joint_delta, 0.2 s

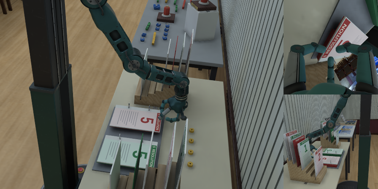R joints -20 22 48 -2 -64 -159, 389 136 801, -54 0 -84, -84 0 54, 30, tips 0 -23 137, 20 12 136, -21 12 136. Torso joints 819. Base. Camera 445 -1264 1900, -10 82 -57, 99 16 6

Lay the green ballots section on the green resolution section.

R493466647487425501501t500500500i500500500m500500500 B500500500
